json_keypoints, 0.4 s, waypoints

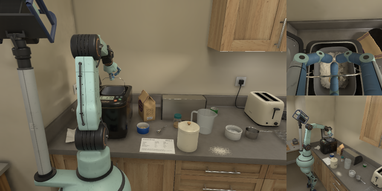R 562 30 368, 65 -2 -76, -41 -85 -33, 10, tips 0 -13 132, 11 6 133, -12 7 133. Base. Camera -643 -277 699, 93 7 -37, 8 -100 -1
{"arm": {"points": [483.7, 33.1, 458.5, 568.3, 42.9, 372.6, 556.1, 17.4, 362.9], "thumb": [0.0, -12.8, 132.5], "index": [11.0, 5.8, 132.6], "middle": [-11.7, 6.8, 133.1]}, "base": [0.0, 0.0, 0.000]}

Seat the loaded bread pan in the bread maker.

{"arm": {"points": [482.8, 32.5, 454.0, 564.4, 38.2, 365.7, 556.1, 20.9, 359.2], "index": [11.2, 6.0, 132.7], "middle": [-2.7, 1.7, 126.0]}, "base": [0.0, -0.2, 0.000]}
